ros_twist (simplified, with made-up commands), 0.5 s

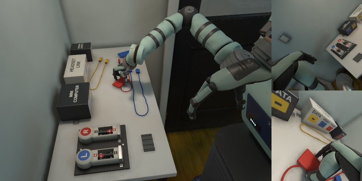R 567 -436 15, 0 0 -100, 70 -71 0, 27, tips 12 11 104, 13 64 105, 6 37 58. L 403 99 345, 0 0 -100, -100 0 0, 81, tips 13 10 103, 18 -89 104, 3 -90 105. Base. Camera 590 343 628, -9 -75 -66, -99 14 -2

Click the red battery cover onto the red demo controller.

right_twist: {linear: {x: 0.001, y: 0.001, z: 0.064}, angular: {x: 0.00, y: 0.00, z: 0.00}}
right_gripper: {position: 0.012}
right_thumb: {thumb_x: 0.000, thumb_y: 0.000, thumb_z: 0.000}
right_index: {index_x: 0.000, index_y: 0.000, index_z: 0.000}
right_middle: {middle_x: 0.000, middle_y: 0.000, middle_z: -0.006}
left_twist: {linear: {x: 0.000, y: 0.000, z: 0.000}, angular: {x: 0.00, y: 0.00, z: 0.00}}
left_gripper: {position: 0.081}
left_thumb: {thumb_x: 0.000, thumb_y: 0.000, thumb_z: 0.000}
left_index: {index_x: 0.000, index_y: 0.000, index_z: 0.000}
left_middle: {middle_x: 0.000, middle_y: 0.000, middle_z: 0.000}
cmd_vel: {linear: {x: 0.000, y: 0.000}, angular: {z: 0.000}}
